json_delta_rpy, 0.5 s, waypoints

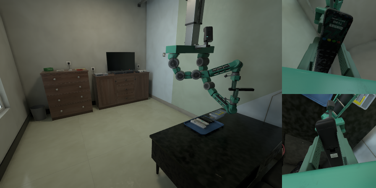R 448 199 926, 5 5 -100, -71 71 0, 38. L 469 220 923, 0 0 100, 71 -71 0, 43. Base. Camera 1189 -1225 1279, -86 41 -31, 43 90 0

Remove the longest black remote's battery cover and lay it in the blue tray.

{"right": {"position": {"x": 0.1, "y": 0.2, "z": -0.9}, "grip": 0.27}, "left": {"position": {"x": 0.2, "y": -0.4, "z": 1.3}, "rotation": {"roll": 0.1, "pitch": -0.1, "yaw": 0.0}, "grip": 0.19}}
